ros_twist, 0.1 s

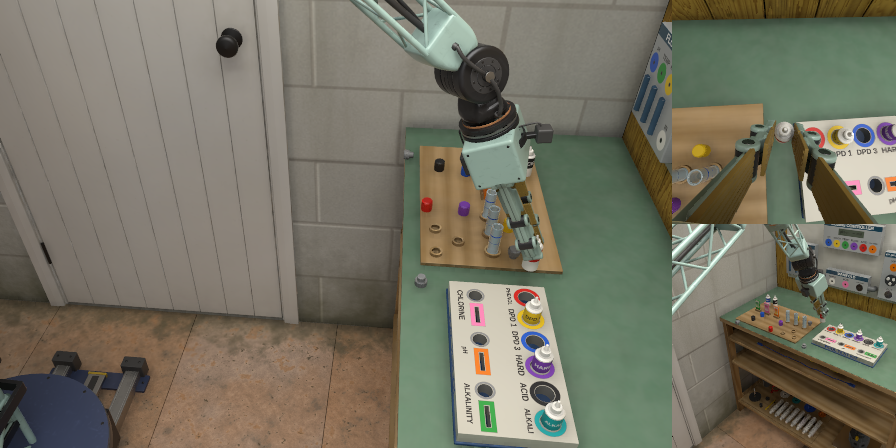R 1133 173 109, 43 -7 -90, -19 -98 -1, 27. Camera 887 -667 821, -9 76 -64, 99 11 0

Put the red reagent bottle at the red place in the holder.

twist: {linear: {x: -0.022, y: -0.146, z: -0.012}, angular: {x: 0.01, y: 0.01, z: -0.14}}
gripper: {position: 0.023}
